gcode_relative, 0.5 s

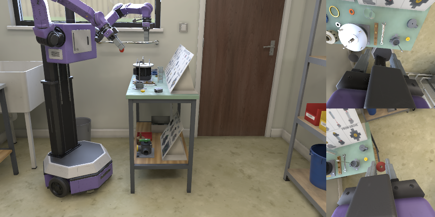R 482 -94 1097, 61 23 -75, 35 -94 0, 28. L 469 302 1117, 0 0 -100, 31 -95 0, 60. Base. Camera 1271 -1518 1248, -33 89 -32, 94 35 2

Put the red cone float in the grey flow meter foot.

T1 G91 G1 X0.0 Y0.0 Z0.0 A0.0 B0.0 C0.0 S18.1
M100 (base) 0.3 0.1 15.0
